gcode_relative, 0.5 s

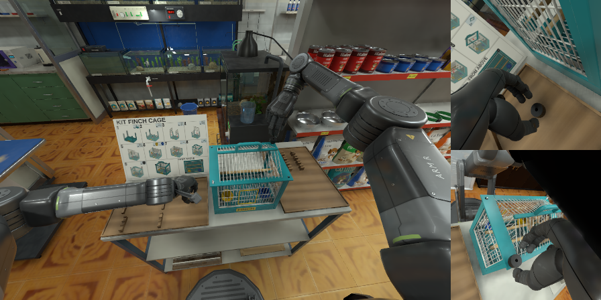R 530 -249 288, -1 0 -100, -66 75 0, 34, tips 15 23 125, 23 71 126, 7 72 125, -10 40 66, -21 39 60. L 414 109 59, 0 0 -100, -94 34 0, 34, tips 15 -23 124, 24 -71 125, 7 -71 125, -10 -40 66, -21 -39 59. Base. Head -5 43. Camera 77 -6 628, 73 -6 -68, -9 -100 0

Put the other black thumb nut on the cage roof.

T1 G91 G1 X0.1 Y7.4 Z-9.2 A0.0 B-0.1 C0.1 S33.6
T2 G91 G1 X-0.1 Y-0.4 Z0.1 A0.0 B0.0 C0.0 S33.4
